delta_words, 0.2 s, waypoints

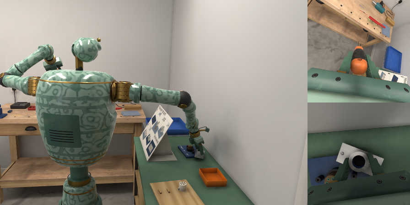R 328 649 1511, 34 94 10, 30 -1 -95, 47. L -650 198 1701, 11 76 64, 91 -33 24, 32. Base. Camera 686, 1 21 98, 100 -4 0

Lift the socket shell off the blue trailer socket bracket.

R up 1 tipaway 0 close 8 L right 0 tipaway 0 close 32 B500500500
